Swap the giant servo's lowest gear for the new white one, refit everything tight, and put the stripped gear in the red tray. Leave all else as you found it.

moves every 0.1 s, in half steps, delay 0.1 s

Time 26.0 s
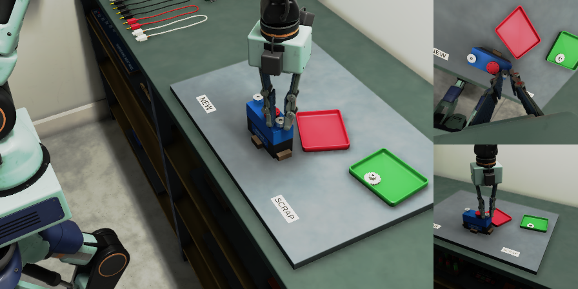C542 R515661446500600500593500464020e438549441

R507500499499396499500
R508500500500392500500e511502472
R507500501500394500500
R506500503500394500500
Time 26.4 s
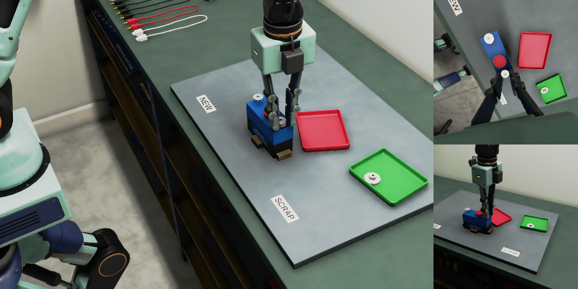C542 R517661446500600500592500539020e440549437

R507500504500392500500
R504500504500400500500
R504500504501426499500
R503500503501460499510
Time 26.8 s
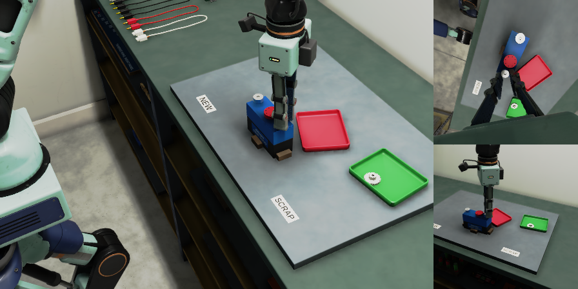C542 R517661447500600500540500592020e442550433

R503500500500484500506
hold
hold
hold
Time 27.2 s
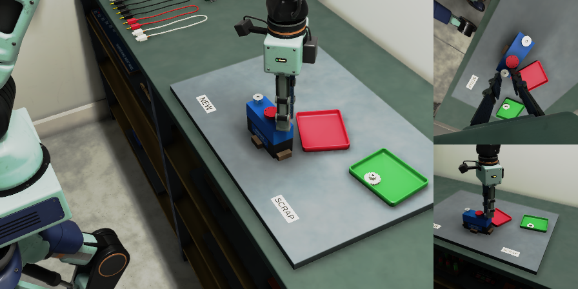C542 R518661447500600500529500596026e442550432

hold
R499500499500548500500
R496500496500596500500
R494500497500610500500
R496500496500614500500
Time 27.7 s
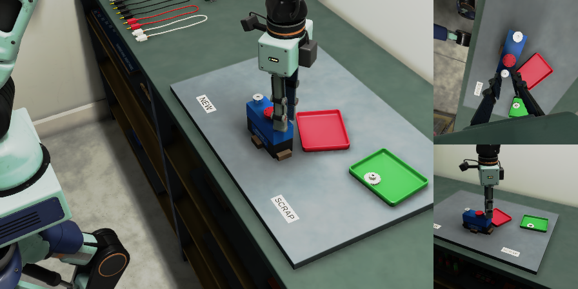C542 R517661447500600500559500581026e441550434

R494502497500612500500
R493502499500614500500
R492500500500612500500e490496516
R493500501500606500490
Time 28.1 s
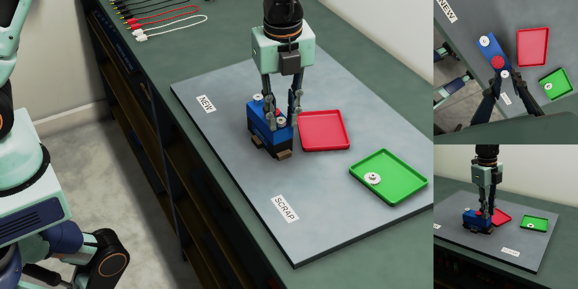C542 R516661446500600500600500508026e439549439

R497500500500568500500
R499502501500524500500
R500500500
hold
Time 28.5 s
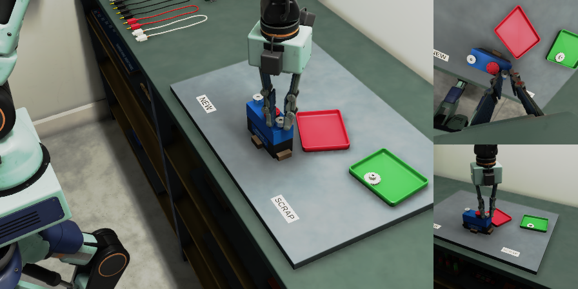C542 R515661446500600500591500458020e438549441

R500500500500500500495
R500500500500492500500
R503500500500454500500
R504500499499414499500
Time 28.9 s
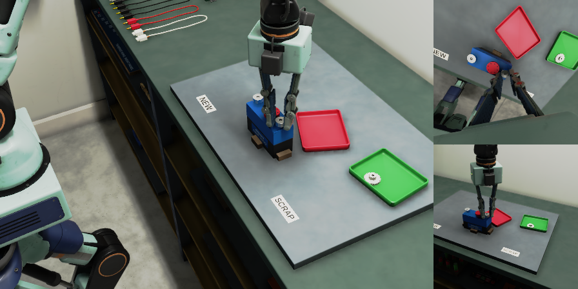C542 R515661446500600500593500464020e438549441

R506500500499396499500
R507500501500394500500
R507500501500392500500
R506500503500392500500
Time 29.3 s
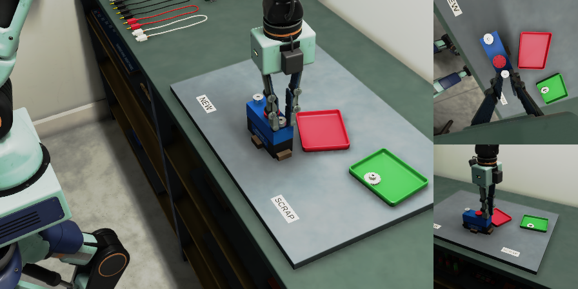C542 R516661446500600500592500539020e440549437

R507500504500392500500
R506500506500396500500
R504500504500428497500
R503500503500460497510
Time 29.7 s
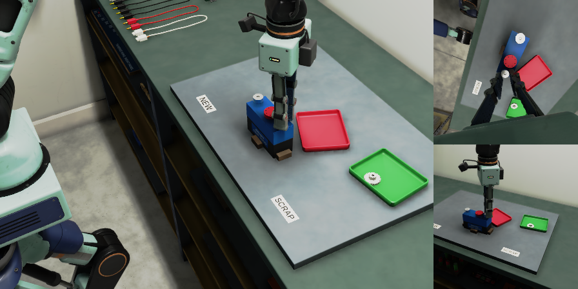C542 R517661447500600500539500592020e442550433

R501500501500484500506
hold
hold
R501500499501510499500
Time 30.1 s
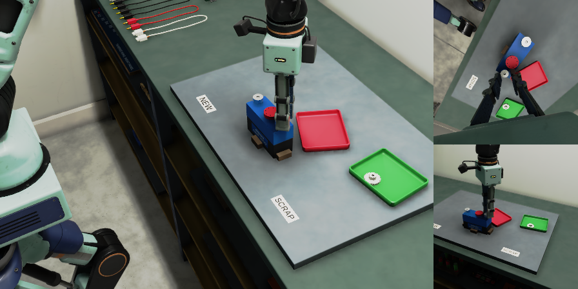C542 R518661447500600500528500596026e442550432

R500500497501548499500
R496500496500590500500
R493500496500610500500
R494500494500612500500
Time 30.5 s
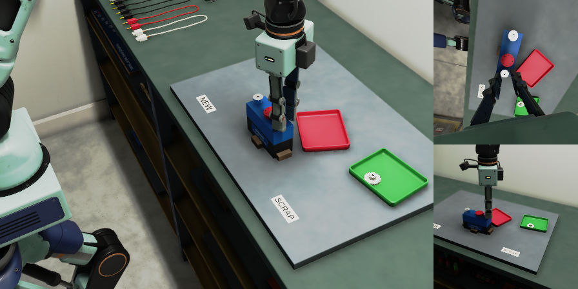C542 R517661447500600500568500574026e441549434

R494500497500614500500e493500516
R494500500501614501500
R493500499501614501500
R493500501500606500490
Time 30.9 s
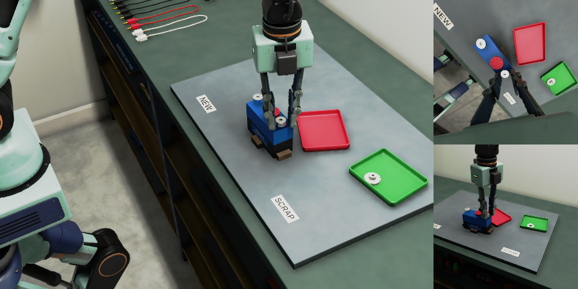C542 R516661446500600500600500496026e439549438

R496500501500564500500
R500500500500524500500
hold
hold
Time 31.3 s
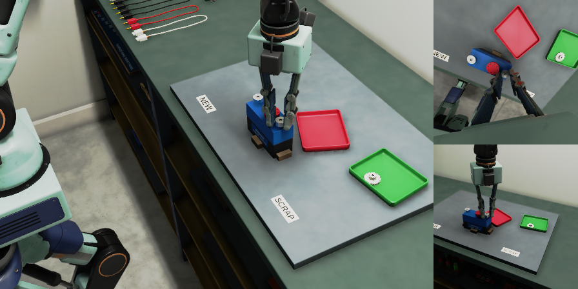C542 R515661446500600500591500458020e438549441

R500500500500498500494
R500500500500492500500
R503500500500454500500
R506500497500414500500
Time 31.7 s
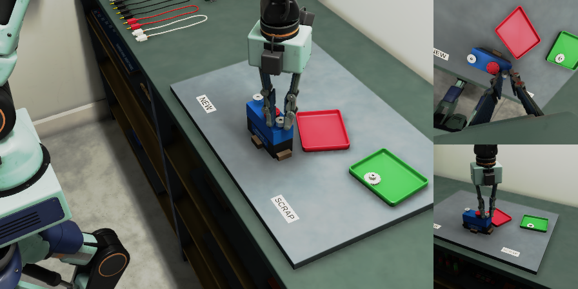C542 R515661446500600500593500464020e438549441

R507500499499396499500
R508500500499394499500
R507500501499392499500
R507500501500392500500
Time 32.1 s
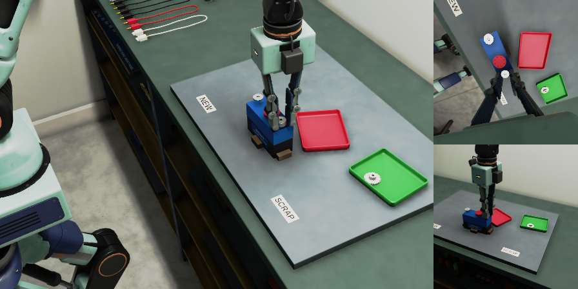C542 R516661446500600500592500539020e440549437

R507500504500392500500
R507500504500398500500
R504500504501426499500
R504500501501460499510
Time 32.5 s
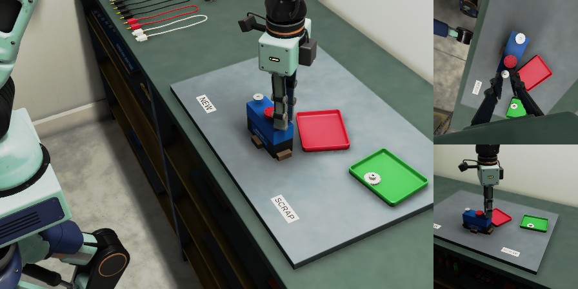C542 R517661447499600500540500592020e442550433

R503500500500484497506
R503500500
R499500501500500500500
R500500500500508500500
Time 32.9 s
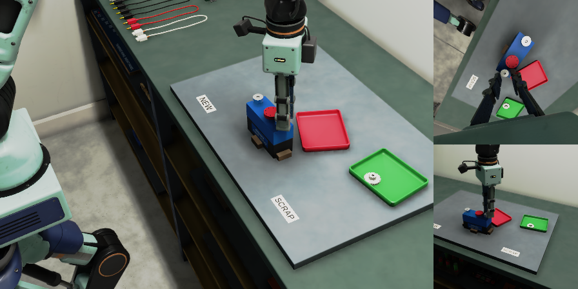C542 R518661447501600500529500596026e441550432

R499500499500548500500
R496500496500590500500
R496500496501610501500
R496500496501614501500
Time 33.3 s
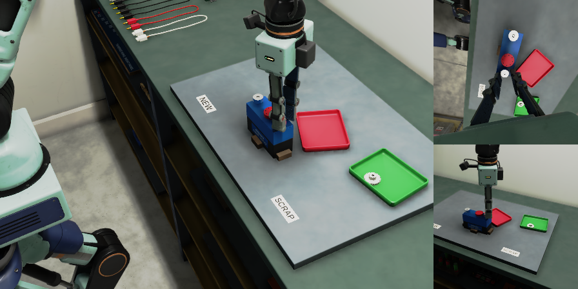C542 R517661447500600500568500573026e441549434

R494500497500612500500e493496516
R492502500500614500500
R493500499500612500500
R494500500500608500490
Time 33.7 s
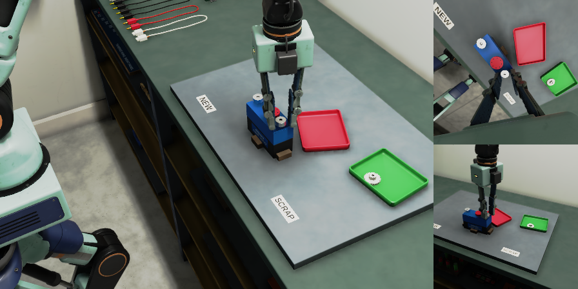C542 R516661446500600500600500497026e439549438

R496500501500566500500
hold
hold
R501500501500492500500
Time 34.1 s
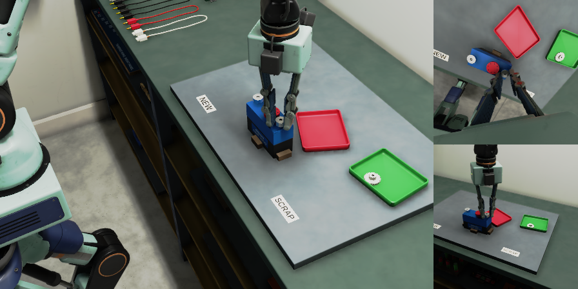C542 R515661446500600500591500458020e438549441

R503500500500456500494
R506500500500414500500
R508500500500394500500
R507500501500394500500
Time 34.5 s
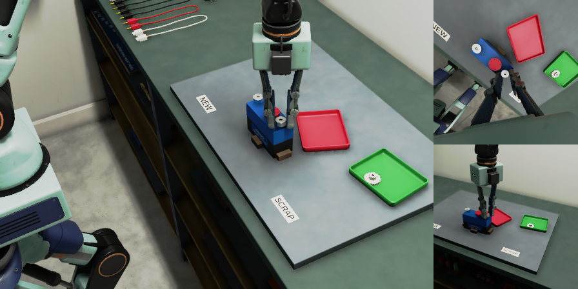C542 R516661446500600500600500501020e439549439

R507500501500394497500
R506500503500392497500
R507500504500394500500
R506500506500398500500
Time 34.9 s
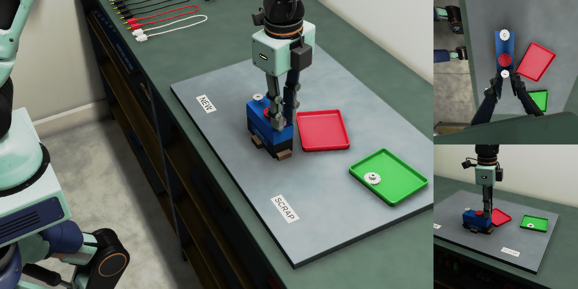C542 R517661447500600500568500573020e440549435

R504500504501430499500
R503500503501462499510
R501500501500484500506
hold
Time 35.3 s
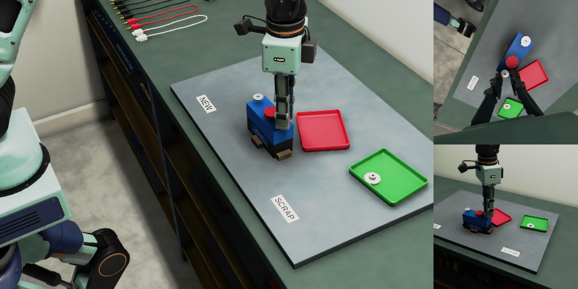C542 R518661447500600500529500596024e442550432

hold
hold
hold
R500500497501548499500
R497500494501596499500
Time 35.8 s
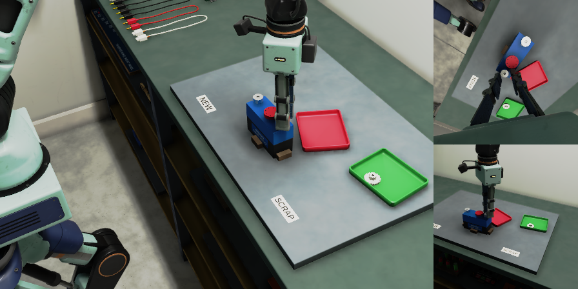C542 R518661447500600500533500594026e442550432

R496500496500610500500
R493502496501612501500e493500516
R492502497501614501500e493498516
R494500497500614500500e492498520
